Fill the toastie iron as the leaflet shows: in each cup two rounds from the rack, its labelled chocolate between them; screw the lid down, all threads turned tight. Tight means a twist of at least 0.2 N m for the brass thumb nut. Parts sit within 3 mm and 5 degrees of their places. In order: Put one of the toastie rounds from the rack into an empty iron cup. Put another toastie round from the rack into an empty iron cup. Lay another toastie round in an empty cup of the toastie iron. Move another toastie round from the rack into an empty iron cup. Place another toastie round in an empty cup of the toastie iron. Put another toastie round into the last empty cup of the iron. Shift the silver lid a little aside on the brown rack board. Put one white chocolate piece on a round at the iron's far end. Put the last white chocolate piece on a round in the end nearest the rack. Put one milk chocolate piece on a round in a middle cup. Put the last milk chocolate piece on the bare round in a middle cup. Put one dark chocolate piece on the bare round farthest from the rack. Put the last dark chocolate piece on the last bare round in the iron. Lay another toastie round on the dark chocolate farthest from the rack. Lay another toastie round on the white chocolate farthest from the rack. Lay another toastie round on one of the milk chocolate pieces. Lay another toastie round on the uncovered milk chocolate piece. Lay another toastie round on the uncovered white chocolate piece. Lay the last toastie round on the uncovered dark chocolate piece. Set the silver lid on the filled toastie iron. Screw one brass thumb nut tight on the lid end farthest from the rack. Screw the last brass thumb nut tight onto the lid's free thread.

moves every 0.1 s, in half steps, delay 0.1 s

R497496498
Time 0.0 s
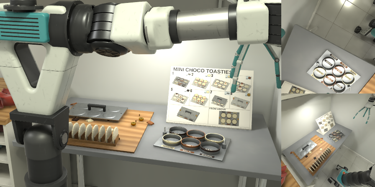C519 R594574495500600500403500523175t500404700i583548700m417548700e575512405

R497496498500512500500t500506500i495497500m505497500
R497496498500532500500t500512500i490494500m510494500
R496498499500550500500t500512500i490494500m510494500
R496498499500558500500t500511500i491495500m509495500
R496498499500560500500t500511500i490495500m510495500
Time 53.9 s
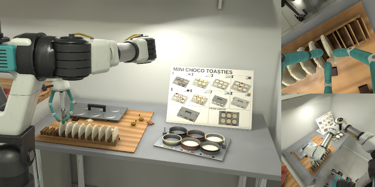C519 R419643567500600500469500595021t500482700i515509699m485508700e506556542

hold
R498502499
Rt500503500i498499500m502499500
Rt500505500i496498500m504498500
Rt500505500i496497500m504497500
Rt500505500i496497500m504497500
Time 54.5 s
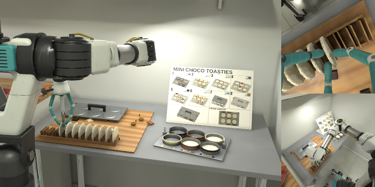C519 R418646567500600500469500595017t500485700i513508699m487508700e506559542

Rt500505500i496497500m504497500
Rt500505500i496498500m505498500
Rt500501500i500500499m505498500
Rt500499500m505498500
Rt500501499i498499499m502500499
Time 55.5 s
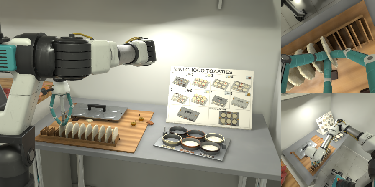C519 R418646567500600500469500595002t500493699i509505700m495502699e506559542

R498478499e502482501
R498456499
R501422498
R507400498498496499500
R530392500495482496500
R558400503493464492500
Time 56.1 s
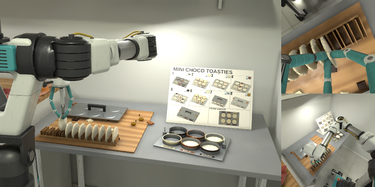C519 R419633567500600500467500595002t500493699i509505700m495502699e508549542

R591428505492446491500
R611458505487432490500e563470455
R624482505486426489500e564484450
R628494505486424489500e560492450
R628498505486422489500e559494447
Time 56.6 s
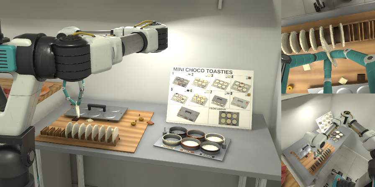C519 R442621568507600494430509571002t500493699i509505700m495502699e520543532

R628502505483422490500
R628504505481422489500
R628506505478424489500i492494497m506499498
R627508507476424489500
R627510507473424490500
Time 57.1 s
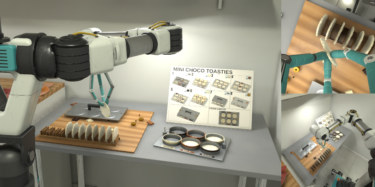C519 R471622569519597488404521520002t500493699i509505700m495502699e531543522

R625514506470424490500e525502469
R625514506467426491500
R625514506466428489500
R625516506464428491500
R625518506462430491500
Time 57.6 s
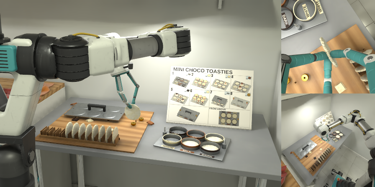C519 R497625570532593481409525466002t500493699i509505700m495502699e535544517

R625520506458430493500e510508487
R625520506455432494500e506508492
R625522506454434495500e504506495
R625522506451436496500
R625524506448438496500
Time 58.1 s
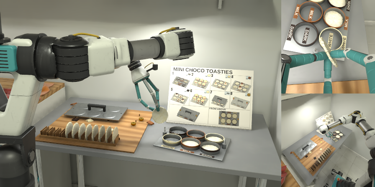C519 R529630571549582472444506418002t500493699i509505700m495502699e537546514

R624526507446438495500
R620530507446440492500
R609544504445446487500e480526527
R592556503450454480500e470532537
R560558502461468479500
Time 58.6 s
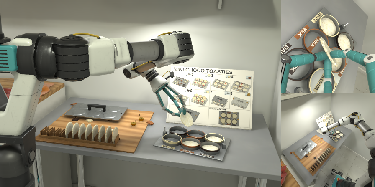C519 R555636572564569466479474406002t500493699i509505700m495502699e535549516

R529550501475482479500
R508530499489492484500
R501514498
hold
hold
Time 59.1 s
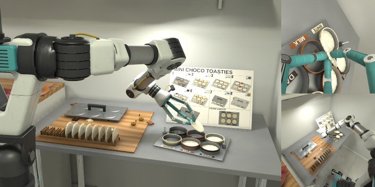C519 R564644573577553465488458410002t500493699i509505700m495502699e529556523

Ri491495496
R497498498
R497508498
R497520498
R497530498
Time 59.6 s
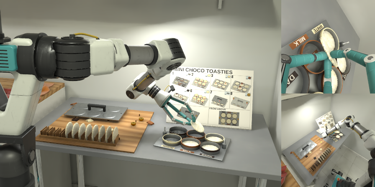C519 R564645573577553465488458410002t500493699i509505699m495502699e529556523

R497534498
R497532498
R498526499t500503499i493496498m504500499
R498516499t500501500i498499500m501500500
R498506499500500500500t500499500i501500500m499500500
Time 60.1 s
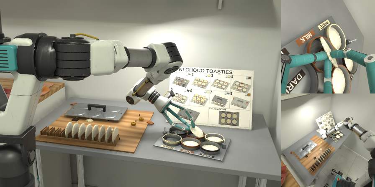C519 R564652573577553465488458410002t500493699i509505699m495502699e527560525

Rt500498500i501500500m499501500
Rt500498500i501501500m498501500
Rt500497500i502501499m498502500
Rt500494500i505503499m494504500
Rt500491500i507504499m491506500
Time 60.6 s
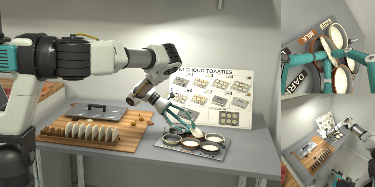C519 R564654573577553465488458410009t500490699i512507700m492504699e526561525

Ri504502500
Rt500496500
hold
Rt500499500
hold
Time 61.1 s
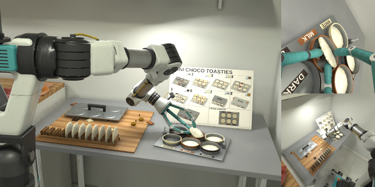C519 R564654573577553465488458410025t500481699i517510699m483509699e526561525

hold
R489488502
R478480506
R471470509
R470460510500500503500t500502500i498499500m502500500
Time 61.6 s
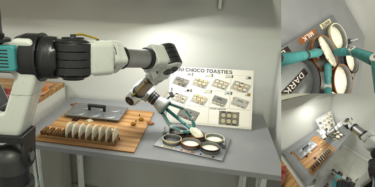C519 R562652573577553465488458410025t500481699i517510699m483509699e526561525

R472438507507502510500t500503499i496498499m505498499
R468422503517508518500t500501500i499499500m501499500
R442420494536526522500t500502500i497498499m503498499e538446466
R410434490552544521500t500504499i494497498m505497498
R384452489561558515500t500500501i501501501m499501501
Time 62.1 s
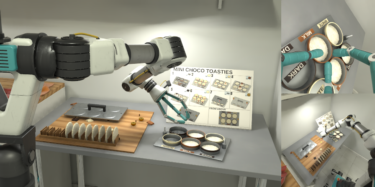C519 R553640575568565467484469406018t500483699i514508699m487507699e532550520

R372466487563564509500t500498501
R369476485560568507500
R368480484558570506500e506494492
R368482484555574506500
R368482484552576504500
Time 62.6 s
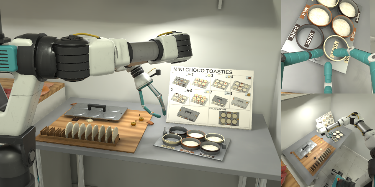C519 R524635573549583474441509419021t500483700i515509700m485509700e535548516

R368484484548578506500
R368484484544580508500
R369486485543582509500e493500510
R369486485540582510500e490496513
R366488486537584510500
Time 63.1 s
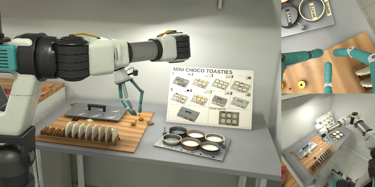C519 R497633571533592481410526466021t500483700i515509700m485509700e534549518

R366488486532584511500
R368490484529586511500
R368492484527586510500
R366494486524586511500e467508535
R366494486520586510500
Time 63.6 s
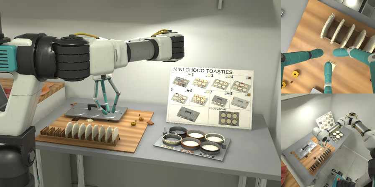C519 R464631568516598490410519538021t500483700i515509700m485509700e527550526

R366496486516588512500
R368500484515588514500
R372508485515584514500
R384518486514576511500e457526535
R414528488510556507500
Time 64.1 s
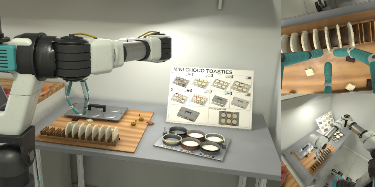C519 R438631567505600496445506583021t500483700i515509700m485509700e518553534

R449532492505534506500
R476524495502516504500
hold
hold
hold
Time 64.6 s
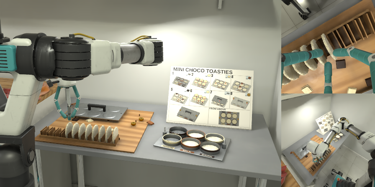C519 R426637565500600500469500595021t500483700i515509700m485509700e513557538

R498498499
hold
hold
hold
R498500499
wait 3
R498516499
R498534499
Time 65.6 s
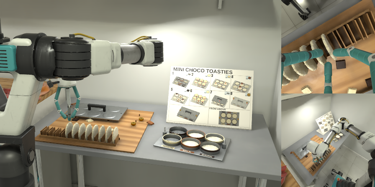C519 R426637566500600500469500595021t500483700i515509700m485509700e513558538

R498546499
R498546499
R498530499
R498514499
hold
